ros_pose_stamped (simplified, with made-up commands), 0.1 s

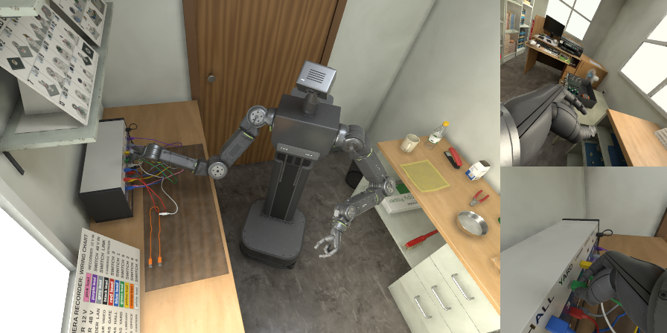R 311 -772 197, 37 -58 -73, -86 -50 -3, 1, tips 11 30 104, 13 50 105, 6 38 53, -8 36 47, -19 35 43. L 500 183 202, 56 -74 -37, -76 -64 11, 13, tips 13 -21 104, 13 -57 105, 5 -36 63, -8 -34 55, -18 -33 50. Base. Camera 1070 -36 1282, -64 -12 -76, -27 96 8
right_pose: {position: {x: 0.3111, y: -0.7716, z: 0.1974}, orientation: {x: 0.803, y: -0.468, z: 0.327, w: 0.171}}
right_gripper: {position: 0.0009}
right_thumb: {thumb_x: 0.0111, thumb_y: 0.0304, thumb_z: 0.1037}
right_index: {index_x: 0.0131, index_y: 0.0501, index_z: 0.1054}
right_middle: {middle_x: 0.0058, middle_y: 0.0376, middle_z: 0.0532}
right_ring: {ring_x: -0.0082, ring_y: 0.0362, ring_z: 0.0474}
right_little: {little_x: -0.0185, little_y: 0.0353, little_z: 0.0431}
left_pose: {position: {x: 0.5001, y: 0.1826, z: 0.2023}, orientation: {x: 0.763, y: -0.321, z: 0.486, w: 0.278}}
left_gripper: {position: 0.0129}
left_thumb: {thumb_x: 0.0128, thumb_y: -0.0212, thumb_z: 0.1042}
left_index: {index_x: 0.0127, index_y: -0.0571, index_z: 0.1052}
left_middle: {middle_x: 0.0054, middle_y: -0.0363, middle_z: 0.0626}
left_ring: {ring_x: -0.0083, ring_y: -0.0339, ring_z: 0.0553}
left_little: {little_x: -0.0182, little_y: -0.0331, little_z: 0.0501}
base: {forward: 0.0000, left: 0.0000, turn_left: 0.000}

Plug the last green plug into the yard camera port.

right_pose: {position: {x: 0.3202, y: -0.7776, z: 0.1952}, orientation: {x: 0.804, y: -0.466, z: 0.327, w: 0.169}}
right_gripper: {position: 0.0000}
right_thumb: {thumb_x: 0.0173, thumb_y: 0.0607, thumb_z: 0.0874}
right_index: {index_x: 0.0201, index_y: 0.0178, index_z: 0.0864}
right_ring: {ring_x: -0.0082, ring_y: 0.0362, ring_z: 0.0467}
right_little: {little_x: -0.0183, little_y: 0.0353, little_z: 0.0431}
left_pose: {position: {x: 0.5009, y: 0.1820, z: 0.2021}, orientation: {x: 0.764, y: -0.321, z: 0.485, w: 0.278}}
left_gripper: {position: 0.0133}
left_index: {index_x: 0.0126, index_y: -0.0569, index_z: 0.1052}
left_middle: {middle_x: 0.0053, middle_y: -0.0371, middle_z: 0.0619}
left_little: {little_x: -0.0180, little_y: -0.0333, little_z: 0.0492}
base: {forward: 0.0001, left: -0.0001, turn_left: 0.001}
